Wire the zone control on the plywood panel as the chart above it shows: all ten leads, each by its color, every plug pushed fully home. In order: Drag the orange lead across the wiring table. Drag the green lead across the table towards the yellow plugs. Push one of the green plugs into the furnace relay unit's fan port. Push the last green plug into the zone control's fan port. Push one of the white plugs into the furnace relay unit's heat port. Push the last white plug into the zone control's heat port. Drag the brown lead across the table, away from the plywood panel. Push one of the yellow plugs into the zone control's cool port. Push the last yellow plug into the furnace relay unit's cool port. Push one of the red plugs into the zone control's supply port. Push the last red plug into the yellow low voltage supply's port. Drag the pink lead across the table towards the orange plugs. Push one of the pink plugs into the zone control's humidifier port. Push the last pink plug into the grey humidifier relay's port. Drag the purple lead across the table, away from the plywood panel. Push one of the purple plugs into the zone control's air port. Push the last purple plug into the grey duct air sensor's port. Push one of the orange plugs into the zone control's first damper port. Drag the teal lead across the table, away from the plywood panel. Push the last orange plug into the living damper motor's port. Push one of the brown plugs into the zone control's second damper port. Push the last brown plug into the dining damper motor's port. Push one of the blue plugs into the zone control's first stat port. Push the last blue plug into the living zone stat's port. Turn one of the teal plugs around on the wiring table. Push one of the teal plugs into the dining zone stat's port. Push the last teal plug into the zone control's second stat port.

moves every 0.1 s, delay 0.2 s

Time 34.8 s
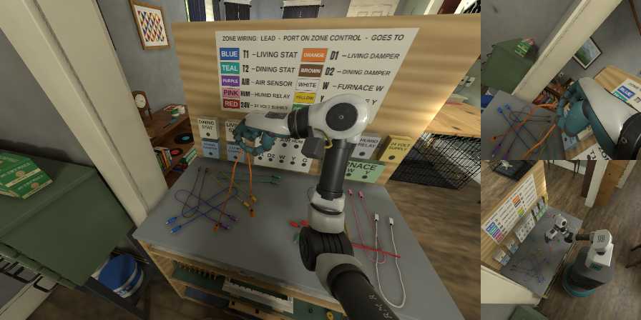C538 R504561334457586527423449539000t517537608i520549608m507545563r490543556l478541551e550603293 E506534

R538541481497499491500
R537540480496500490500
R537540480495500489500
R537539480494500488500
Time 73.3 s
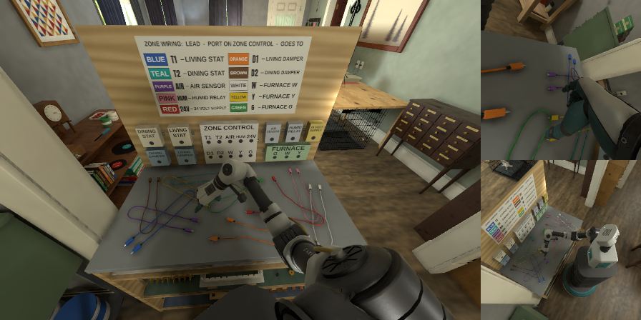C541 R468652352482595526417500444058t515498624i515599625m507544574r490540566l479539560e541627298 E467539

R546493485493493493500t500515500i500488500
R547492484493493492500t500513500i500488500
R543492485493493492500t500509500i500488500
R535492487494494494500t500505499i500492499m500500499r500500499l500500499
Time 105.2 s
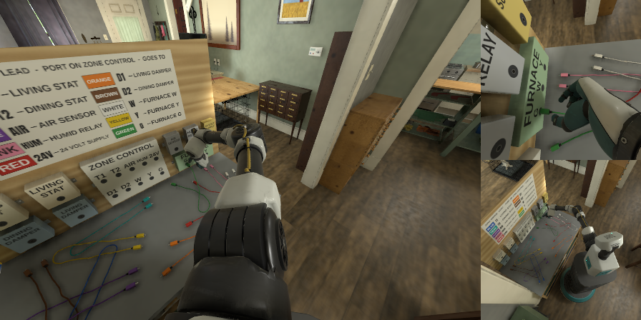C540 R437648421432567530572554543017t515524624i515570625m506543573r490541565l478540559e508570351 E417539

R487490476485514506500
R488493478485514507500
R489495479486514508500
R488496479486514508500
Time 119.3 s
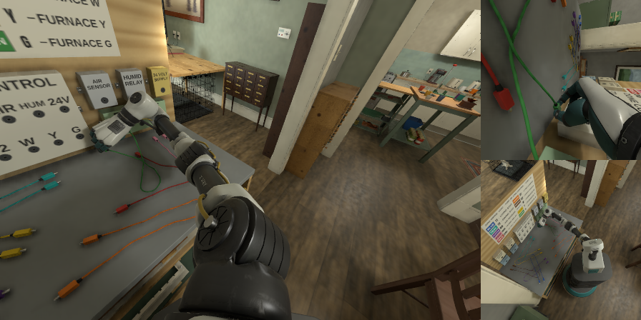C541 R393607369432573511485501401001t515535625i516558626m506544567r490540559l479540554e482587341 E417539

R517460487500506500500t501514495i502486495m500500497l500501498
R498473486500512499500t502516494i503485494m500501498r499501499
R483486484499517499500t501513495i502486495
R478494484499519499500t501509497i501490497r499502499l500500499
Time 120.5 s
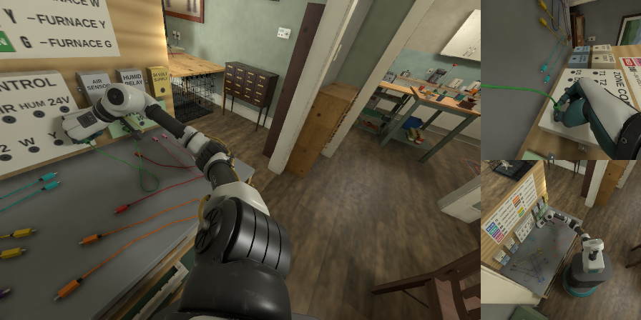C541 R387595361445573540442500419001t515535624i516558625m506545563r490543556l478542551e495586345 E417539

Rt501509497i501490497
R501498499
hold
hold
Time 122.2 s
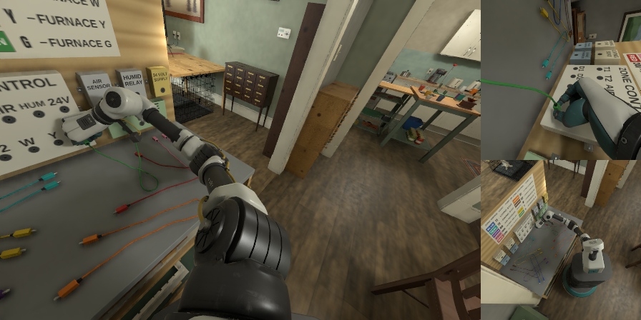C541 R384597363445573540441500419001t515535624i516558626m506545562r490543556l478542551e491589343 E417539

R496498503
R495497503
R495497503
R495498503500499500500
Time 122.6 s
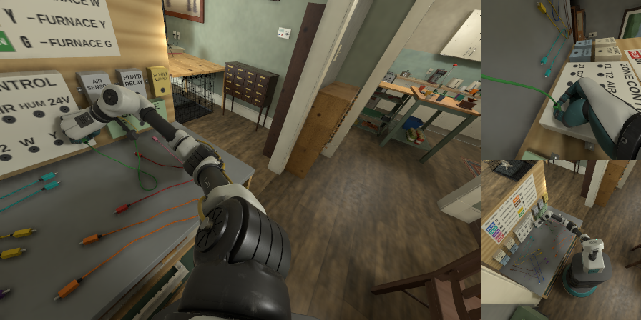C541 R382597365446574540441500420001t515536624i516558626m506545562r490543556l478542551e487589341 E417539

R496498503
R496497503500498500500i502487496
R496497503t502515495i502485494m500500501
R496498503t501517494i502482493
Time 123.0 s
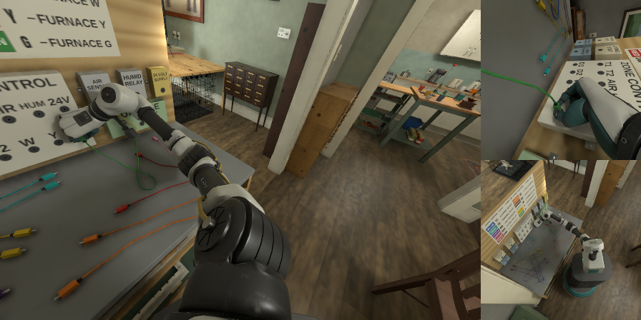C541 R380597366446574539441500419001t516536624i516558626m506545562r490543556l478542551e483589340 E417539

R496499503501499500500t501519493i503480492
R497499503t501522492i504478491
Rt500524491i504476490
hold
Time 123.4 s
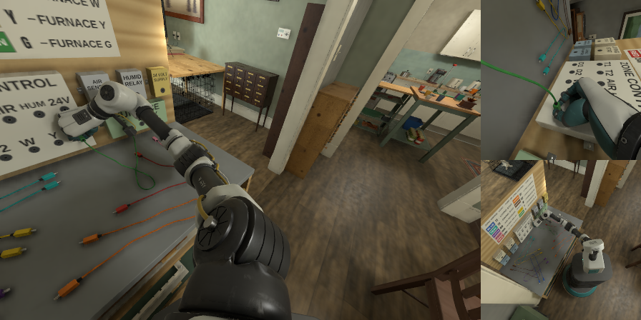C540 R379597367445575538443500418001t518536624i516558625m506545563r490543556l478542551e480588340 E417539

Rt499522491i503475489
hold
hold
hold
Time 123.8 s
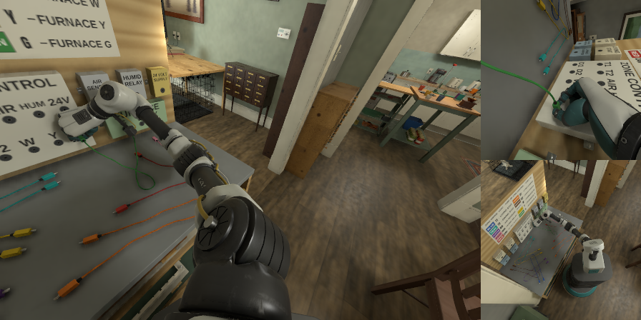C540 R379597367445575538443500417000t518537624i516558626m506545563r490543556l478542551e480588340 E417539

hold
R500499502501500501500
R501500502501499502500
R501500503501498502500
Rt498522491
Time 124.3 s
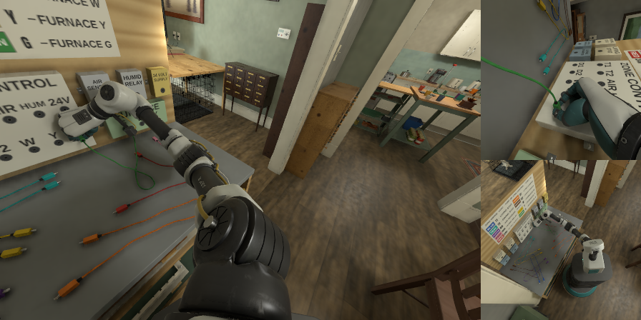C540 R379597367445574538444500417000t518537624i516558626m506545563r490543556l478542551e480588340 E417539

R498499503501499501500
R497499504
R496499505
R495499505501500500500
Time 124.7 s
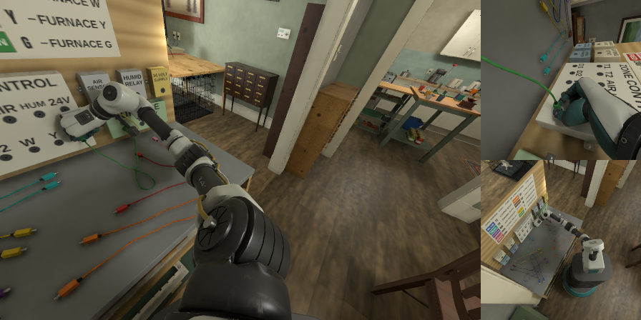C540 R379597368443573537446500416000t517537624i516558626m506545563r490543556l478542551e481588340 E417539

hold
hold
R498499503
hold
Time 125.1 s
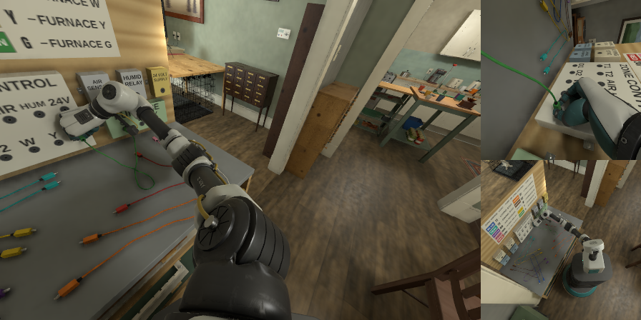C540 R378597368443573536447500415000t517537624i516558626m506545563r490543556l478542551e479588340 E417539

hold
R499498501t498511496i502486495
R500498500500500500500t500501500i500499500
R501498499t500498500i500502500
R503497498t500496500i500504500
R506493496t499490500i499510499m500500502r500499502l500499501
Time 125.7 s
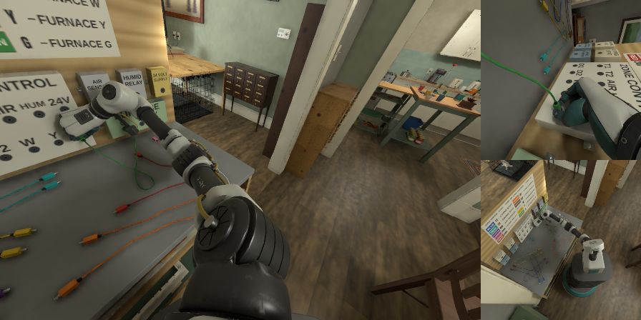C540 R378597368443573536447500415001t517536624i516559626m506545563r490543556l478542551e479588340 E417539

R510487495t498488500i499511499m500499506r501497503l501498505
R516481491t498493500i499506500m500499504r500498506l501499504
R520478487500500501500i500501500m500498505r500499504l501498504
R524476482m500499504l500499504
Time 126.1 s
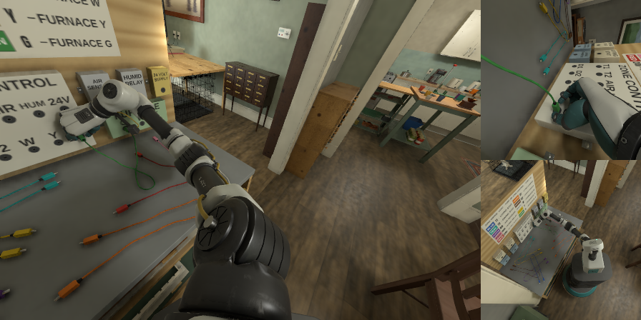C541 R380595367443573536447500415015t517527624i515569625m506545566r490541558l478540552e482588340 E417539

R523476479500500500500m500499504r500500502l500499504
R516483483500499499500r500500502
R507492491m500500502r500500502
Rr500500502
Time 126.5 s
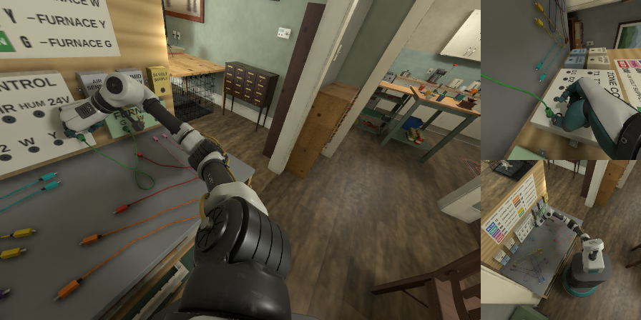C541 R388587361442573537447500415017t515524624i515570625m507543571r490540562l478539558e491585345 E417539

Rm500501502r500500502
R501498499r500500502
B499498496
B498493484
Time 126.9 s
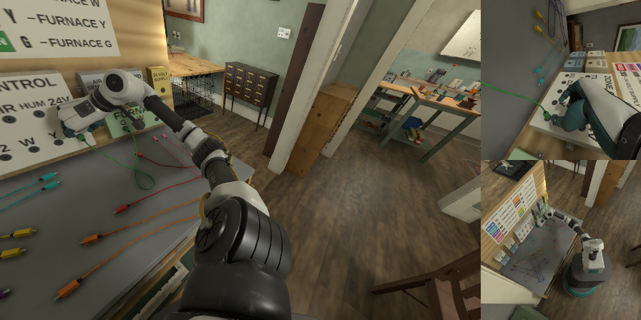C541 R389586359443574536447501415017t515524624i515570625m507543573r490540565l478539559e493584345 E417539

B495487466
B492481450
B490476439
B489473432
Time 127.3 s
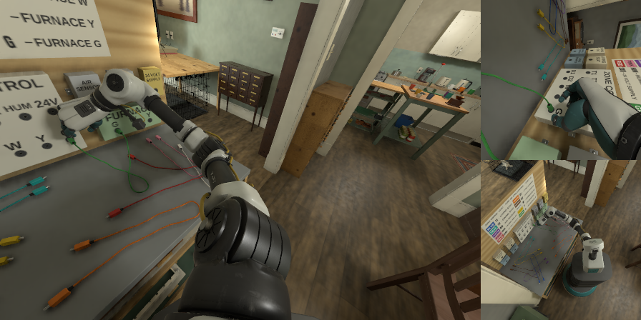C540 R390586360443574536447501415017t515524624i515570625m507543574r490540566l478539559e494584347 E417539

B489473432
B489475436
B491479447
B494485461
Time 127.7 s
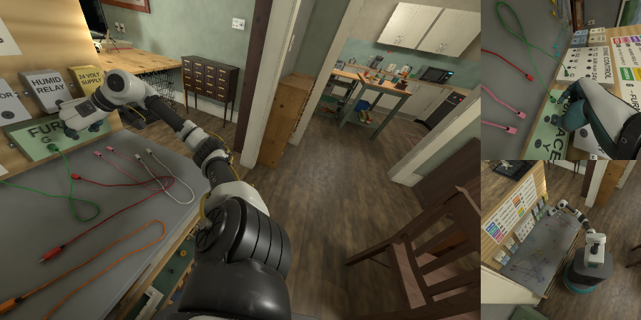C541 R390586360443574536447500415017t515524624i515570625m507543574r490540566l478539559e493584345 E417539

B497492479
hold
hold
hold
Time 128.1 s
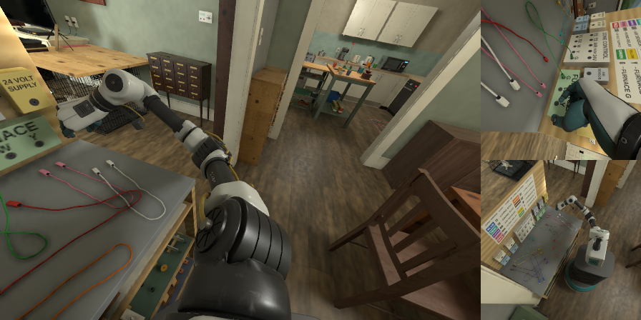C541 R389586359442573536447500415017t515524624i515570625m507543574r490540566l478539559e492584344 E417539

hold
hold
hold
hold
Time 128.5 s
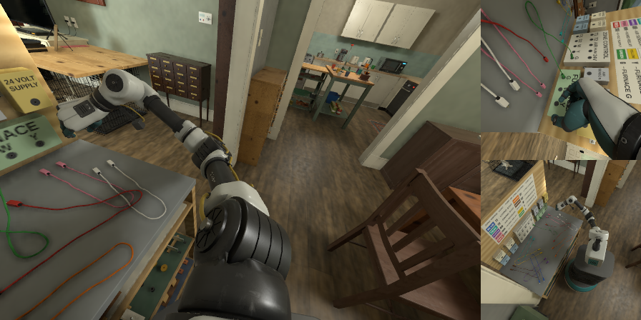C540 R389586359443573536447500415017t515524624i515570625m507543574r490540566l478539559e493584346 E417539

hold
E504500
R501498499 E520500
E549500
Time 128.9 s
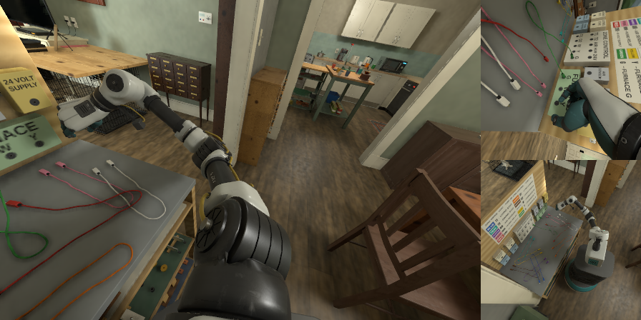C541 R389586359443574536447500415017t515524624i515570625m507543574r490540566l478539559e493584345 E417539

E583500
E615500
E638500
E650500
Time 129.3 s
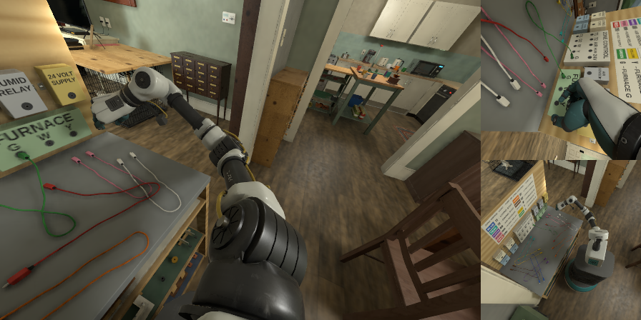C542 R411585375449573544435500424017t515524624i515570625m507543574r490540566l478539559e511583345 E426539

E648500
E635500
E609500
E575500
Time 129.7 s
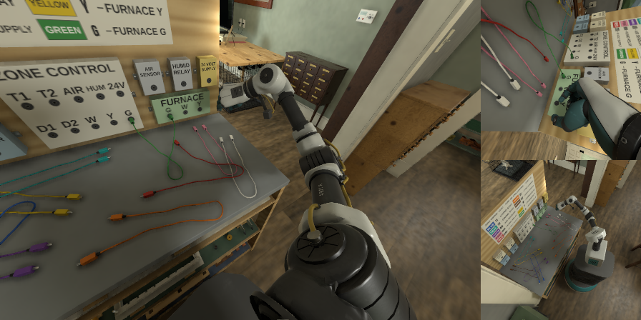C546 R510584400482573565404500473017t515524624i515570625m507543574r490540566l478539559e576581319 E459539

hold
hold
hold
hold
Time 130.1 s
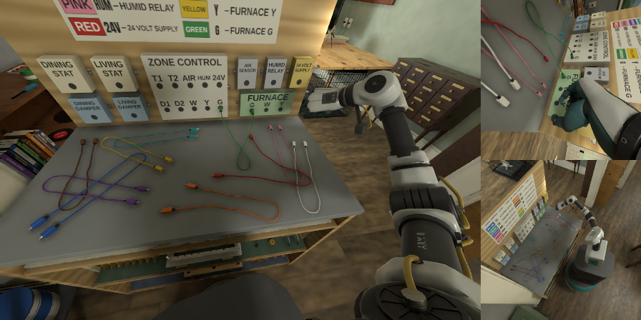C548 R575583384508573567401500512017t515524624i515570625m507543574r490540566l478539559e606581285 E482539

hold
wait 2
R502505495
R506512492
R510520488
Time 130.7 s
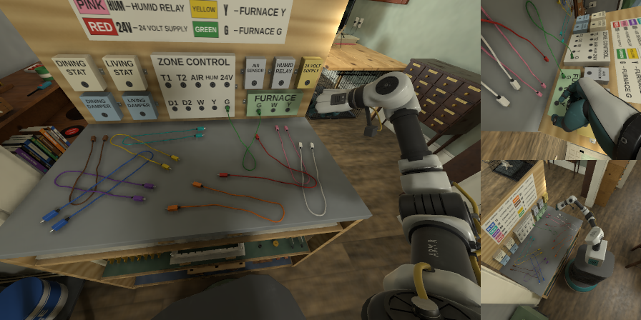C548 R578583382510573567401500514017t515524624i515570625m507543574r490540566l478539559e607581282 E483539

R511523487501499501500
R510525487
R509524488
R506524489
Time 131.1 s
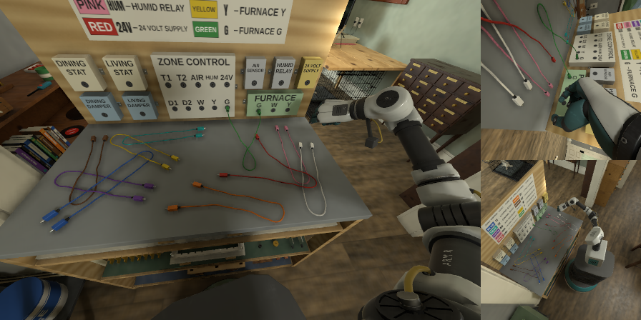C548 R582591379509573568401500513017t515524624i515570625m507543574r490540566l478539559e613579275 E483539

R502525490
R497523492
R495520493500501500500
R495512496
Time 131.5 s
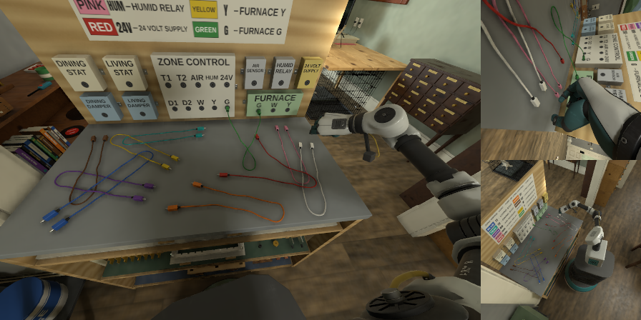C548 R584601375508573568401500513017t515524624i515570625m507543574r490540566l478539559e618573267 E483539

hold
hold
hold
hold
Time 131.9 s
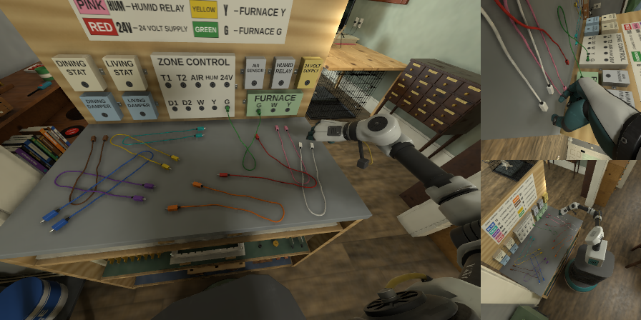C548 R582606374509573568401500514017t515524624i515570625m507543574r490540566l478539559e619574265 E483539

R499503497
R498508496500501499500
R498512495500502499500
R499512496500502499500
R500512499500502500500
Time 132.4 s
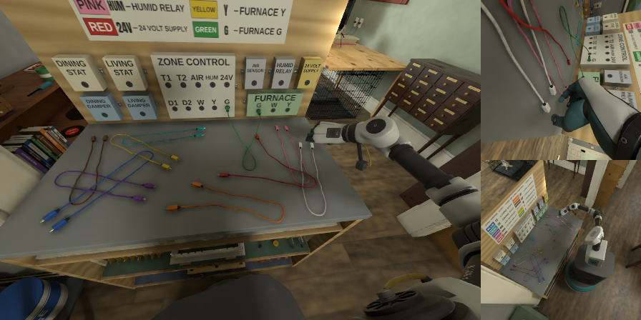C548 R582608374510573567401500514017t515524624i515570625m507543574r490540566l478539559e619573265 E483539

R500512502
R499510503
R499507502
R499503500
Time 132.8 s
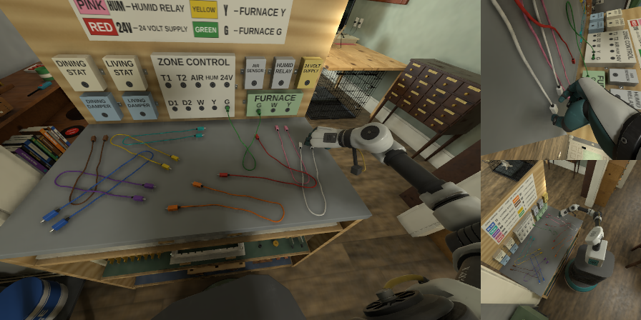C548 R582614374511573567401500517017t515524624i515570625m507543574r490540566l478539559e619577264 E483539

R500501499
hold
Ri500499500
hold
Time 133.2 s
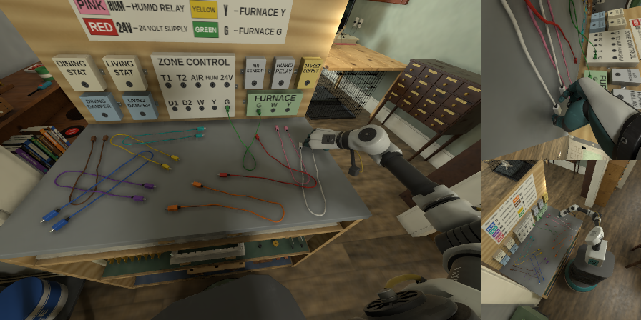C548 R582615375511573567401500516017t514524624i515570625m507543574r490540566l478539559e617580265 E483539

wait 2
Rt501504500i501494500
hold
Rt501504500
Rt500504500i500493499
Rt500504500
Rt501504500i501494500
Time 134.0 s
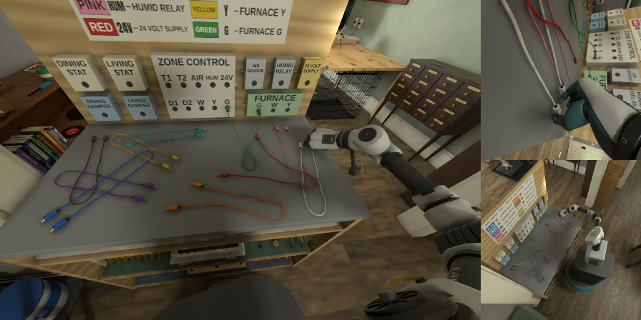C548 R582615375511573568401500516013t515528624i515567626m507543574r490540566l478539559e617581265 E483539

Rt501504500i501494500
Rt501504500i501494500
Rt500504500i501492499
Rt500504500i501491499
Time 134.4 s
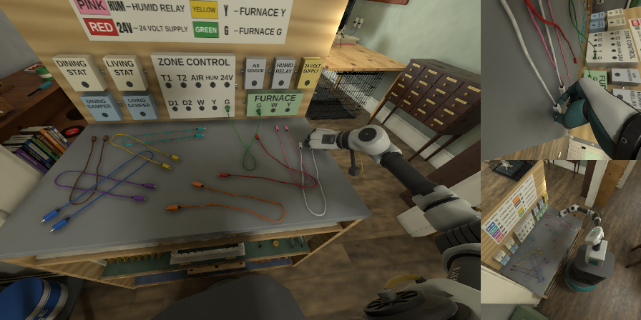C548 R582615375511573568401500516006t515532624i515563626m507543574r490540566l478539559e617581265 E483539

Rt500504500i501491499
Rt500504499i501492498
Rt501511496i502485495m500500498r500500498l501501498
Rt502519493i504479491m500500497r500500497
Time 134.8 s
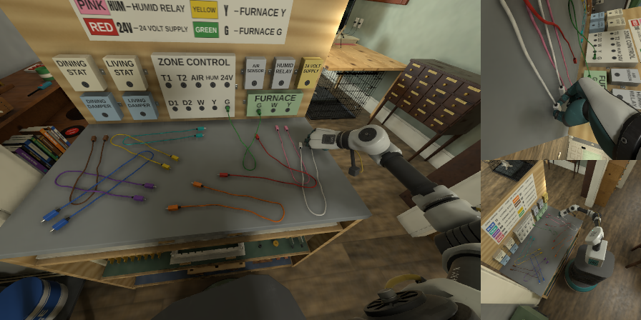C548 R582615375511573568401500516002t515535625i515560627m507543574r490540566l478539559e617581265 E483539

R501496498t502519492i504478490m500500497r500500497l501501497
R502489496t502520492i504476490m500500497r500500497
R502477497501499499500i504477491m500500497r500500497l500500498
R501467499t502514495i502484494m500500497r500500497l500500498
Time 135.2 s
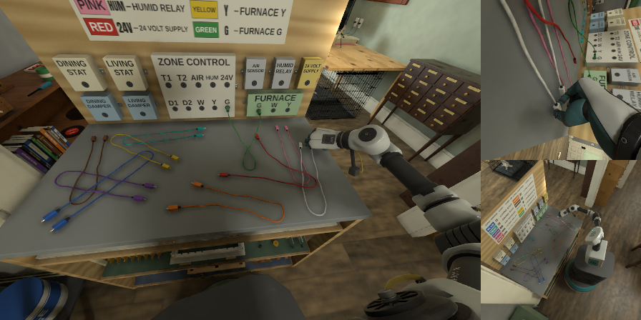C548 R582615375511573567401500516000t515536624i516558626m507544571r490540563l479540557e617580265 E483539

R500462503502498500500t502510497i498489496m500500497r500500497l500500498
R500462507502497500500t503510497m500500497r500501497l500501498
R498466511503496499500m500500497r500501497l500501498
R493472514504496498500m500500497l500501498
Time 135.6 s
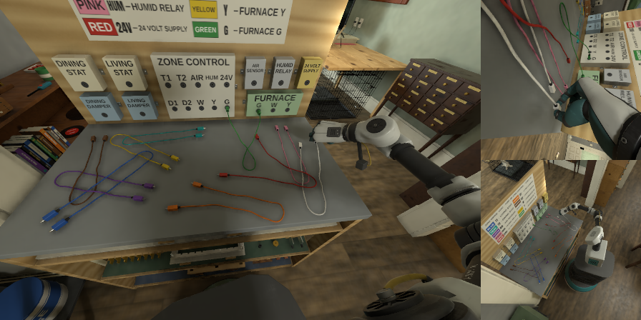C548 R583605375511572568401500515000t514536624i516558626m507544568r490540560l479540554e620572265 E483539

R487477516505496497500
R482479518504496496500m500501498r500501499l500501499
R477481520503496496500
R473482523502496495500
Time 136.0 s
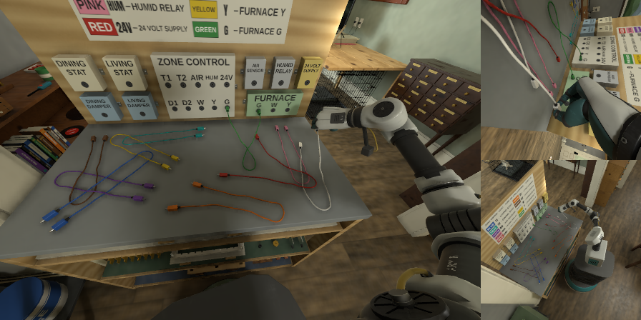C548 R581594380508569572401502510001t515535624i516558626m507544564r490541557l478541552e614580272 E483539

R467485525502495494500r499501499
R460487529501495493500
R452489526499495492500
R447490518497494491500t502513496i502486495r500501500
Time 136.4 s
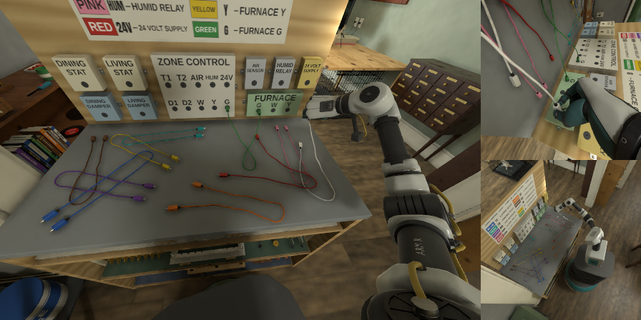C548 R572588389508566575400508504001t515535624i516558626m507545563r490542556l478542551e600587287 E483539

R447497508495493490500t502515496i502484495
R452510499494492489500t502517495i503483494
R465522501494494491500t502515495i502484494
R483528512496496495500t502510497i502488496
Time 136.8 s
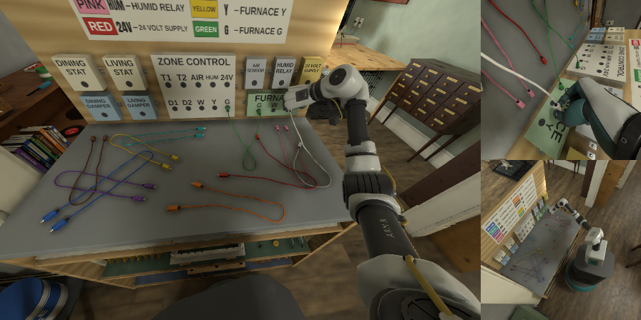C548 R553586397510567573402519496001t515535624i516558626m507545563r490543556l478542551e582587301 E483539

R498527520
R503521519
R501512512t501513496i502487496
R500504505t501511496i502489496
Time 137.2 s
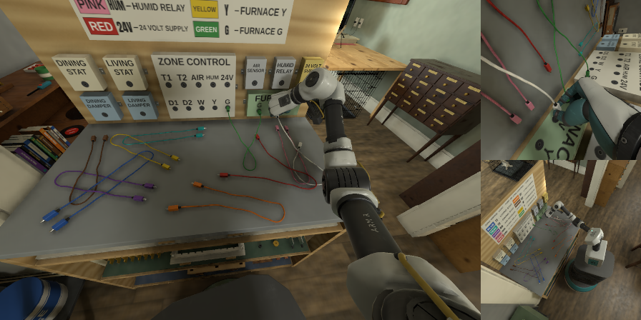C548 R545596401511571570404526488001t516535625i516558626m507545563r490543556l478542551e572588305 E483539

hold
Rt501511497i502488496
hold
hold
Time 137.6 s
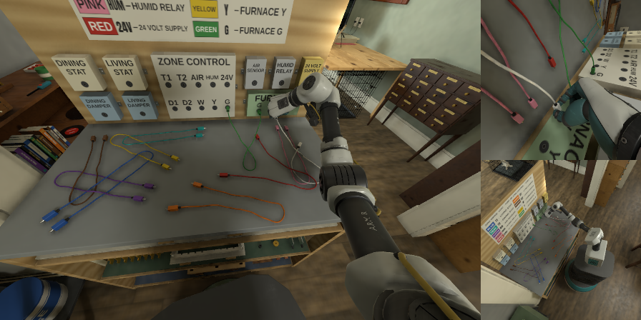C548 R545600405511571570404526488001t516535624i516558626m507545563r490543556l478542551e570587306 E483539

R499498498
hold
hold
hold
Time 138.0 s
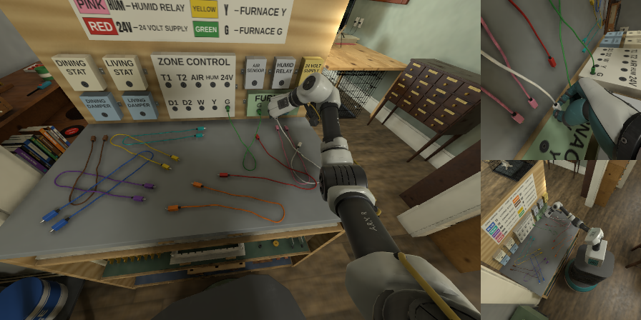C548 R546600405511571570404526488001t516535625i516558626m507545563r490543556l478542551e570587306 E483539

hold
hold
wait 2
R500497503t501512496i502487496
R500497507499500500500
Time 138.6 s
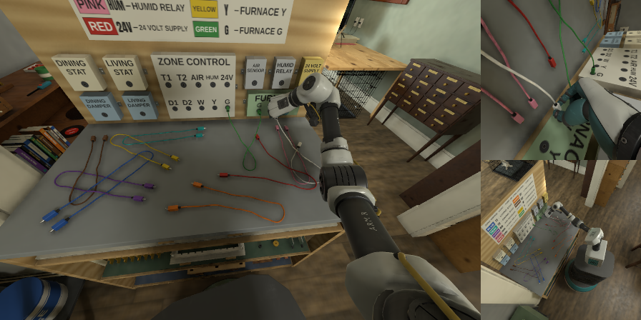C548 R545600405511571570404526488001t516535625i516558626m507545563r490543556l478542551e570587306 E483539

R500497509t501513496i502486496
R499497508i502486495
R499497507
R499497506500500499500
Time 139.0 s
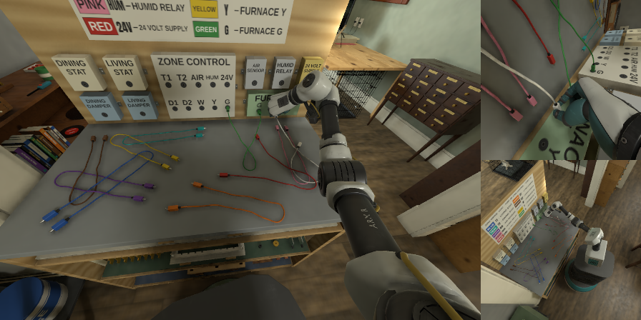C548 R546599407511572569404526488001t516536625i516559627m507545563r490543556l478542551e569584308 E483539

R499498505
R498498506
R498498506500500500500
R499497505500499500500
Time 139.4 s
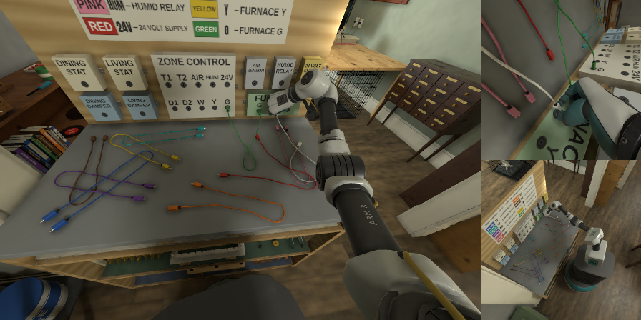C548 R546599410511572569404526488001t516536625i516558626m507545563r490543556l478542551e567581310 E483539

R499497504t501514495i503485495
R499498505500499500500t501516494i503483494
R499498506500499500500t501519493i503481493
R499497506500499500500t500521492i503478491
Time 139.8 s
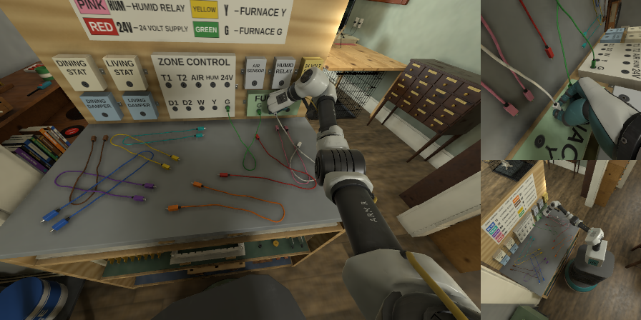C548 R545599413510572568404526487001t517536625i516558626m507545563r490543556l478542551e566578312 E483539

Rt500522491i504476490
Rt500524490i504473488
hold
hold
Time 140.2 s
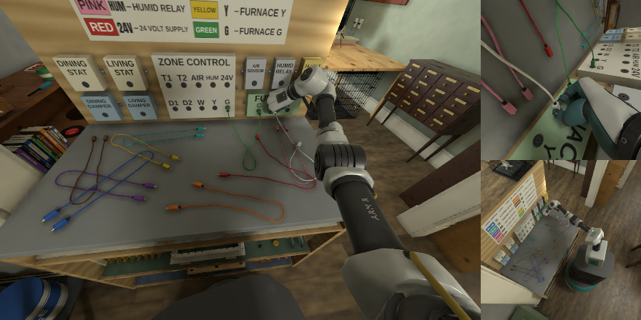C548 R545599414509573568405526485000t518537624i517558626m507545563r490543556l478542551e564574313 E483539

Rt499524490
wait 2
R501498502502498500500
R502499501502497500500
R503499501502497500500
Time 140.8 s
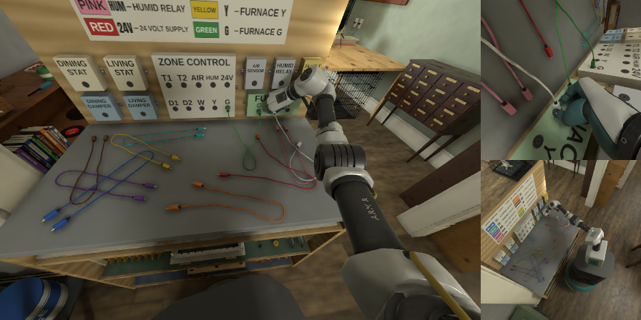C548 R545599414509573568405526485000t518537624i516558626m507545563r490543556l478542551e564574313 E483539

R502498502502498500500
hold
R500497503t499523490
R500498505500500500500
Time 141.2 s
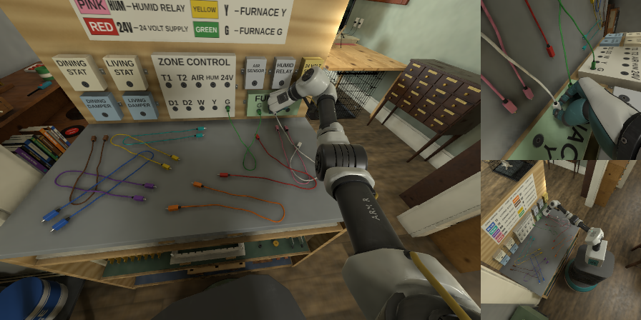C548 R546599414506572569405526482000t517537624i516558626m507545563r490543556l478542551e565574313 E483539

R500497505
R500497504
hold
hold
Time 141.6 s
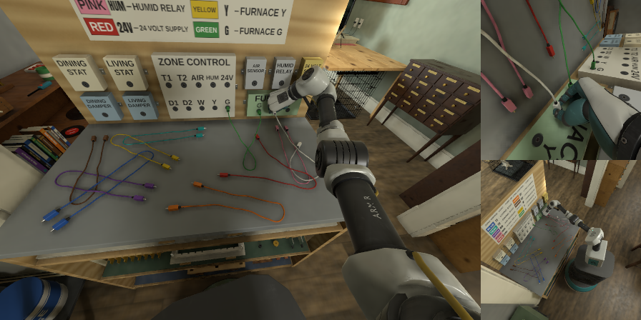C548 R546599415506572569405526480000t517537624i516559626m507545563r490543556l478542551e564572314 E483539

R500498503502500500500
Rt497522491
hold
hold
